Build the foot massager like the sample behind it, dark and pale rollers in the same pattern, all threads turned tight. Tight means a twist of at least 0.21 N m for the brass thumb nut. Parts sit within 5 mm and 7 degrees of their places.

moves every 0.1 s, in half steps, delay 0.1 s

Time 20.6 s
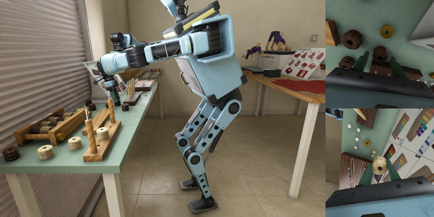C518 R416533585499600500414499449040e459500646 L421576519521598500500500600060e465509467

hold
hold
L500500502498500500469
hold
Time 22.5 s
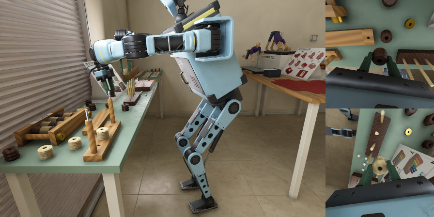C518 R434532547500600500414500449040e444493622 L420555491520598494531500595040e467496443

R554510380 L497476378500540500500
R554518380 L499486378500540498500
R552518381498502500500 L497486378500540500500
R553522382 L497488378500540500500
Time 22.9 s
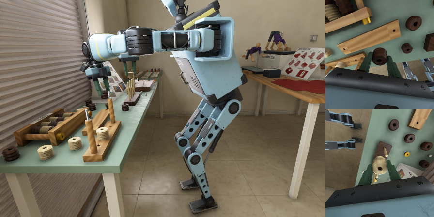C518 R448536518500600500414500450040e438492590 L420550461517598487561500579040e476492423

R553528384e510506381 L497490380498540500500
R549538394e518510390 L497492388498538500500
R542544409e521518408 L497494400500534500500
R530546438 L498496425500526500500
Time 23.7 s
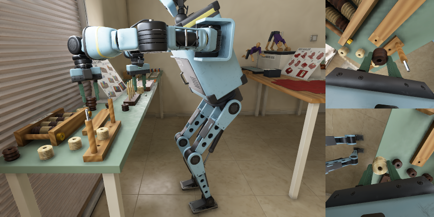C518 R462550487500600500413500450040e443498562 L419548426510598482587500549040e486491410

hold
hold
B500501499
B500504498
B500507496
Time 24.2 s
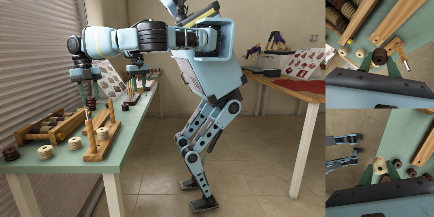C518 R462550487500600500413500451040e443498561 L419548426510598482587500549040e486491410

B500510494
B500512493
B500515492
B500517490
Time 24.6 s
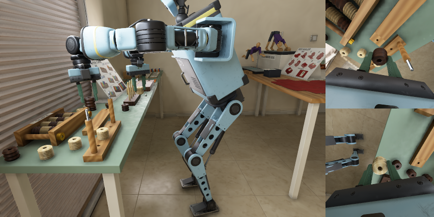C518 R462550484500600500412500452040e444498559 L418548424510598482588500548040e484491406

B500520488
B501522487
B501524485
B500526484
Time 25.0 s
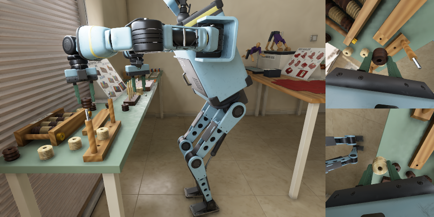C518 R462550478500600500411500455040e447498553 L416548420509598481590500544040e481491399

B500528483
L502500500 B501531482
B501532481
B501533480
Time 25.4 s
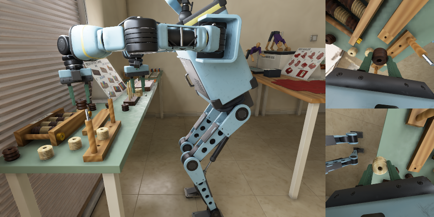C518 R462550472500600500409500460040e450498548 L413548416508598481592500540040e478491393

B500535480
B500537479
B501537478
B501538477
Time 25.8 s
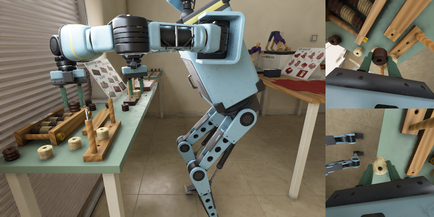C518 R461550462500600500406500465040e454498539 L409548410507598480594500534040e472491382

B501539477
B501539477
B501539476
B501540476
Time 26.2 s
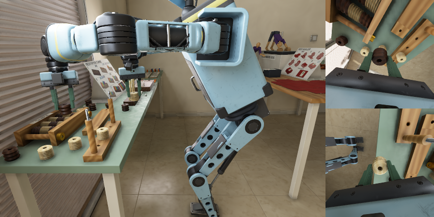C518 R459550451500600500404500473040e459498527 L403548402505598480596500527040e462491369

B501540476
B501539477
B501539477
B501538478
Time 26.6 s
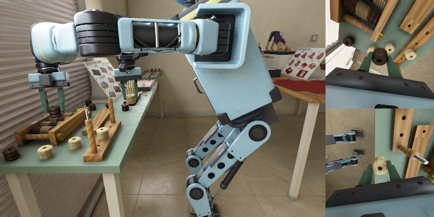C518 R457550442500600500402500479040e461498519 L397548397504598480598500521040e456491361

B501537478
B501536478
B500536479
B500534480
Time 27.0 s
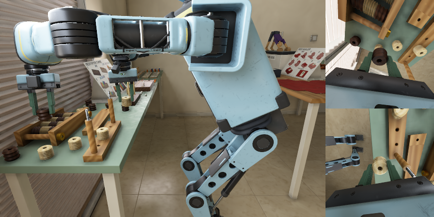C518 R454550432500600500401500486040e463498509 L391548392503598479599500514040e448491352

B501532481
B501531482
B500529483
B500527484
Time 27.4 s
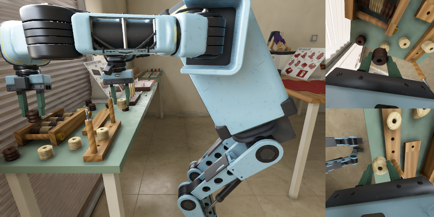C518 R450550423500600500400500492040e464498498 L385548387502598479600500508040e438491342

B501524485
B501522486
B500520488
B500518490
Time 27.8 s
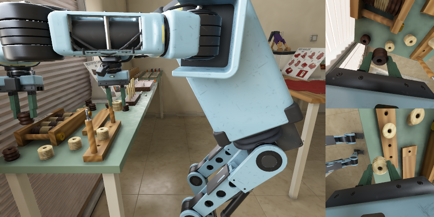C518 R447550417500600500400500497040e465498492 L381548384501598479600500503040e432491338

B500515491
B500512493
B500510494
B500507496
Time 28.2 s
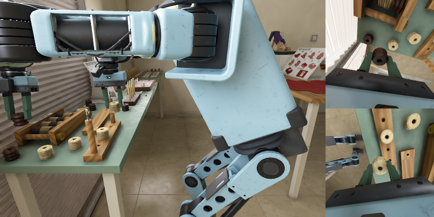C518 R446550414500600500400500499040e465498488 L378548382500598479600500501040e429491335

B500505497
hold
hold
hold
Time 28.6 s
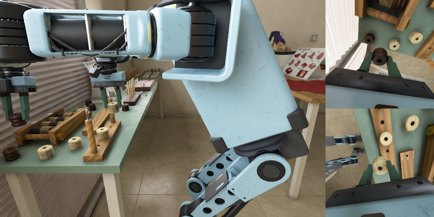C518 R445550413500600500400500500040e465498487 L378548381500598479600500500040e428491334

R475512489 L498508490
R454528477 L495516478
R454538477500498500500 L495520475500498500500
R466536485500498502500 L495516478
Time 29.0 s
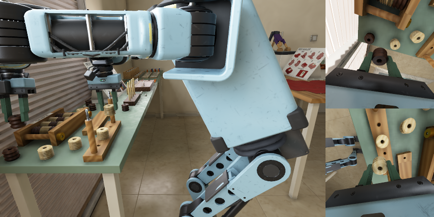C518 R440553410501600500400501500040e465500484 L377550379500598479600500500040e428491333

R482522494
hold
L500500500
R500500500
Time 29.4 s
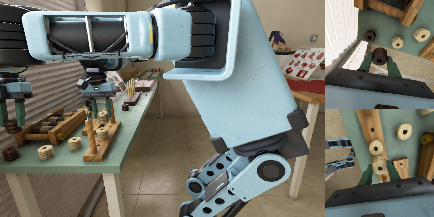C518 R436558408500600500400500499040e465502480 L377552377500598479600500501040e429492331

hold
hold
R501522506
R503542514
R503544514
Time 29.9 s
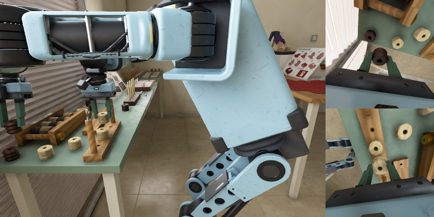C518 R436561409500600500400500499040e465505481 L377552376500598479600500501040e429492331

R504536509
R503530505
R500524502
R498514500
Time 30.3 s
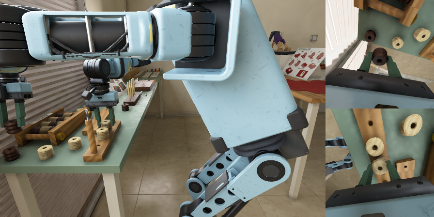C518 R436568411500600500400500499040e466508482 L377552377500598479600500501040e429492331

hold
hold
R502500500500498500515
hold
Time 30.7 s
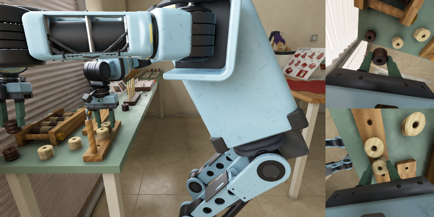C518 R436570411500600500400500499040e466509482 L377552377500598479600500501040e429492331

R500500500500500500500
hold
R500496500
R500470500e496476501
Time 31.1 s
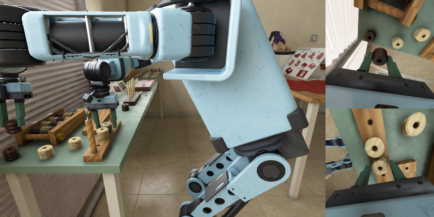C518 R436570411500600500400500499055e466509482 L377552377500598479600500501040e429492331

R498436502 L502496502
R496404511 L517474503
R493386524 L534452505
R488386548 L561436509
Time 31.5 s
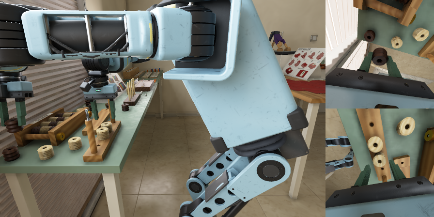C518 R436554413500600500400500499055e465499485 L379548377500598479600500501040e429490329

R480402572500500500506 L588432512500500498500
R476432597e518460574 L603436515
R471460614 L610442518e516456470
R469488623 L614452517e515454476
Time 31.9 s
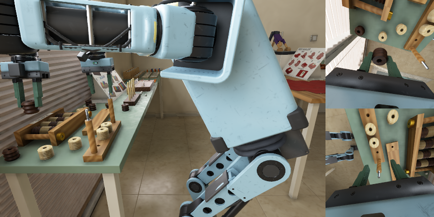C518 R431535430499600500400499498061e468490500 L398534380500598479600501500040e433483321

R469510625 L618464516500498498500
R469528623 L618488518e512462491
R470542621502502498500 L616520516e506476499
R472548618 L593560513e496512501
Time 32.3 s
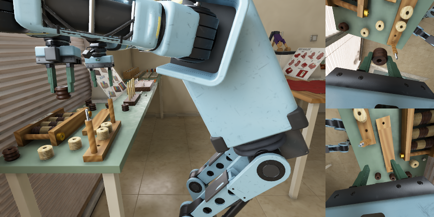C518 R425537453499600500400499498061e474492513 L420528383500598479600501501040e435477319

R471552614 L564594511e487536507
R472564610 L536610507
R474568608 L517602503
R476568597 L508580500
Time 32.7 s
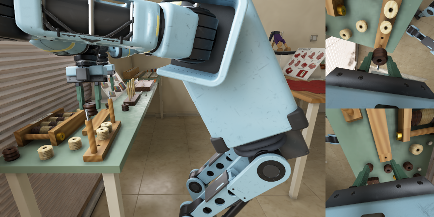C518 R418549478500600500400500499061e481498524 L435546385500598479600500501040e433483320

R481568582 L504556501
R488558558 L500528502
R491546537e505512503 L500508500
R495524515
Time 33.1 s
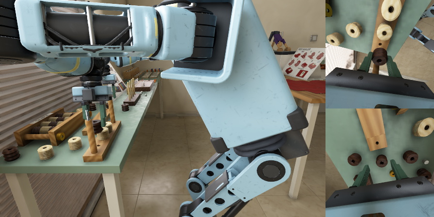C518 R414563496500600500400500499061e484505527 L436559386500598479600500501040e432490321

R499508504
hold
hold
hold
R500518500500498500500 L498524500
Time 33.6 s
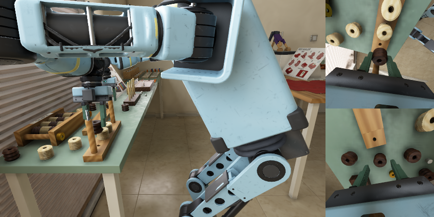C518 R413567498500600500400500499061e485505527 L436559385500598479600500501040e432490321

R500536500 L498544500e497516507
R500544500 L498548500
R498534500 L498538500
R500522500 L500532500
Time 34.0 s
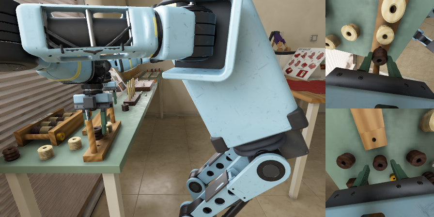C518 R413572498500600500400500498061e485508526 L436566386501598479600500501040e431493322

L500522500
L500512500
hold
hold
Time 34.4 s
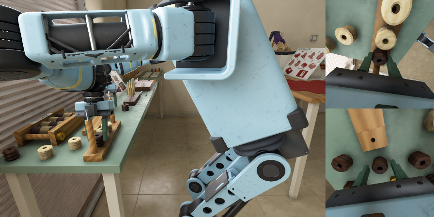C518 R413575498500600500400500498061e484509526 L436571385500598479600500501040e431496323

R500500500500500500469
hold
L500500500
hold
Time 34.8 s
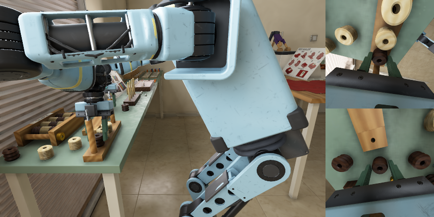C518 R413575498500600500400500498040e484509526 L436571385501598479600500501040e431496323

hold
hold
L500500500500502500514
hold
L500500500500500500500
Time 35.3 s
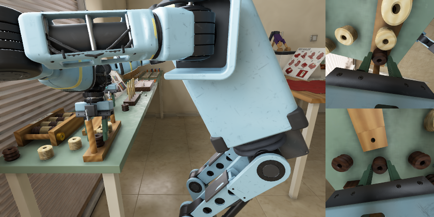C518 R413575498500600500400500498039e484509526 L436571385500598479600500500054e431496323

hold
R501484494 L500486500
R505458485 L496462499
R509432463 L479446496504500501500
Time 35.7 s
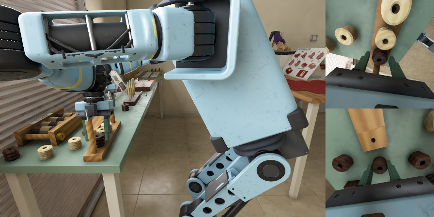C518 R413573497500600500400500498039e485508526 L436569385500598479600500501054e431494322

R517418437 L451442492508500500500
R523412415 L426458487510500500500
R525414407e480460482 L409480485512500499500e513488473
R526420402e476458474 L404498483514500499506e510496479
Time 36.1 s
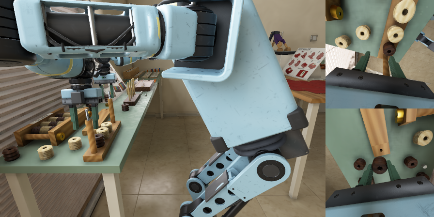C518 R417557486499600500400499498039e483502526 L426559384500599484600500501054e434490317

R526422402 L405510485515500501500
R528424400 L409520485513500501500
R529428398 L415530485513500501500
R529434394498502500500 L430534490511500502500
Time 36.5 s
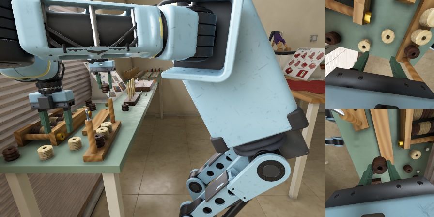C518 R424538462500600500400500498039e476492516 L403561380501600495600499501060e435492314

R530440389e468462437 L454534493506500501500
R531456387e469468431 L475526497
R535482384e469484423 L489514498502500502500
R533524395e475506432
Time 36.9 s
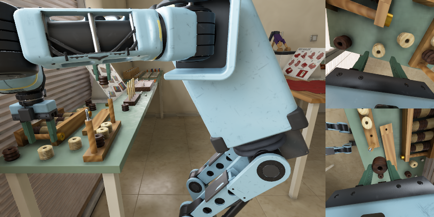C518 R431527438500600500400500499039e469486501 L394568379501600500600499501060e435496315

R524572419500500500500
R515604448
R509610474 L500500502
R504596489
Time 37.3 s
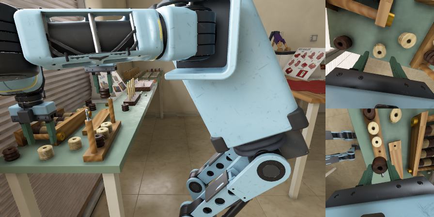C518 R436540423500600501400500499039e466493493 L394568379500600500600500501060e435495315

R502572498
R500544500
R500518500
hold
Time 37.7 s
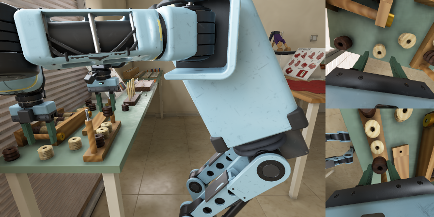C518 R436557421500600500400500499039e467502492 L394568379500600500600500501060e435495315

hold
hold
hold
R500522508 L500520502
R499544515500498500500e504516511 L498538502
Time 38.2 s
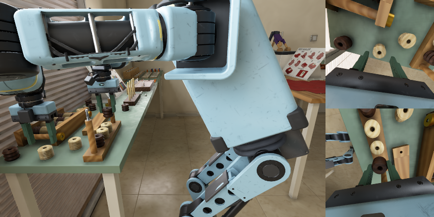C518 R436559422500600500400500499039e467503493 L395569379500600500600500501060e435496315

R499550515 L497544505
R498540511 L497536505
R501532506 L498522502
R500524502
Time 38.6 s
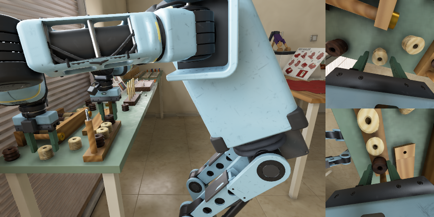C518 R436568424500600500400500498039e468507494 L394577380500600500600500501060e434500317

R500514500
hold
R500500500
L500498500498500500469
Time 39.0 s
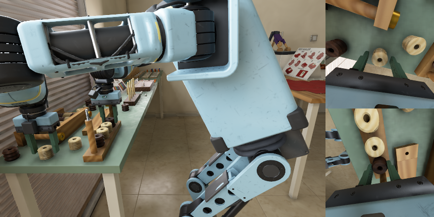C518 R436570424500600500400500498039e468508494 L394577380500600500600500501060e434500317

hold
L502500500500500500500
hold
hold
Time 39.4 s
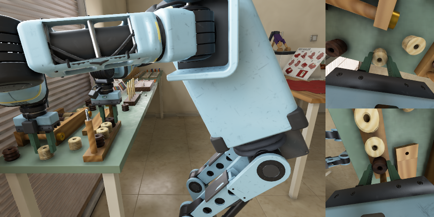C518 R436570424500600500400500498039e468508494 L394577380500600500600500501039e434499317

hold
R500500500500500500515
hold
hold
hold
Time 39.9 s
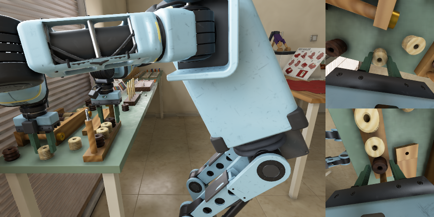C518 R436570424500600500400500498054e468508494 L394577380500600500600500501039e434499317

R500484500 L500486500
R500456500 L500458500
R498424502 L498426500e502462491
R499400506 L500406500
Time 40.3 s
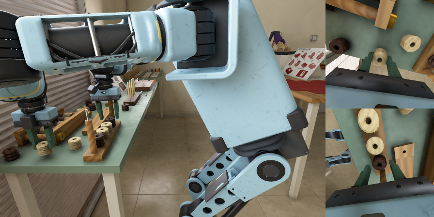C518 R436563424500600500400500498054e468506494 L394571379500600500600500501039e434498316

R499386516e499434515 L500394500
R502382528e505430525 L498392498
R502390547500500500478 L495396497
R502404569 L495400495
